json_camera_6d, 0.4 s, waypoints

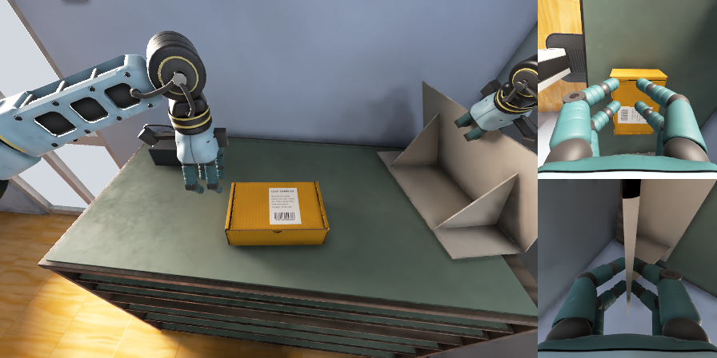R 490 -122 509, 37 16 92, -87 40 28, 0, tips 18 -6 130, 19 7 131, -19 7 130, -19 -6 130. L -120 4 440, 0 67 74, -3 -74 67, 21, tips 18 19 131, 19 -18 131, -19 -18 131, -19 18 131. Base. Head 0 45. Camera 1328, 0 -70 -71
{"right": {"position": [0.490, -0.122, 0.509], "rotation": [0.322, 0.903, -0.285, -0.871, 0.400, 0.284], "gripper": 0.000, "thumb": [0.018, -0.006, 0.130], "index": [0.019, 0.007, 0.131], "middle": [-0.019, 0.007, 0.130], "ring": [-0.019, -0.006, 0.130]}, "left": {"position": [-0.120, 0.004, 0.440], "rotation": [-1.000, 0.020, -0.021, -0.029, -0.739, 0.674], "gripper": 0.021, "thumb": [0.018, 0.019, 0.131], "index": [0.019, -0.018, 0.131], "middle": [-0.019, -0.018, 0.131], "ring": [-0.019, 0.018, 0.131]}, "base": [0.000, 0.000, 0.000], "head": [-0.001, 0.786]}

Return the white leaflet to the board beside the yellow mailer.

{"right": {"position": [0.550, -0.147, 0.491], "rotation": [0.258, 0.928, -0.270, -0.926, 0.317, 0.203], "gripper": 0.000, "thumb": [0.018, 0.008, 0.122], "index": [0.019, -0.015, 0.117], "middle": [-0.019, -0.014, 0.118], "ring": [-0.019, 0.015, 0.118]}, "left": {"position": [-0.119, 0.004, 0.440], "rotation": [-1.000, 0.020, -0.021, -0.029, -0.739, 0.674], "gripper": 0.020, "thumb": [0.018, 0.018, 0.131], "index": [0.019, -0.018, 0.131], "middle": [-0.019, -0.018, 0.131], "ring": [-0.019, 0.019, 0.131]}, "base": [0.000, 0.000, 0.000], "head": [-0.002, 0.786]}
